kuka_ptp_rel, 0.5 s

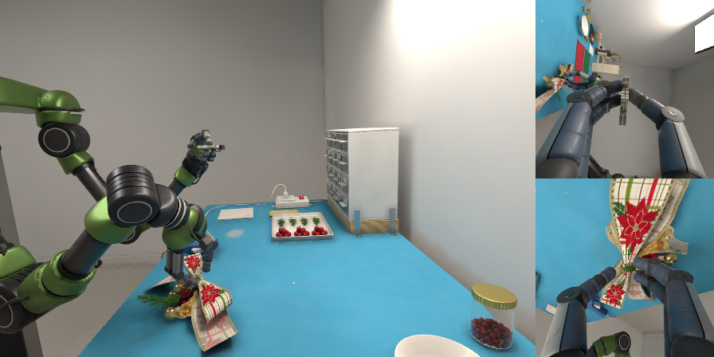R joints 14 32 100 -128 100 -34, 634 -224 77, 5 29 -95, -64 -72 -26, 24, tips 0 -21 146, 12 20 147, -12 20 146. L joints 10 20 116 112 -50 124, 610 100 322, 45 -89 2, 3 4 100, 1, tips 0 9 144, 12 -8 146, -12 -8 145. Torso joints 425. Camera 808 -790 364, -3 99 -17, 100 2 -6

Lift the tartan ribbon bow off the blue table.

R: PTP_REL {A1 0.15, A2 -0.73, A3 -0.22, A4 -0.05, A5 -0.49, A6 -0.83}
R: GRIP(23.7)
L: GRIP(0.5)
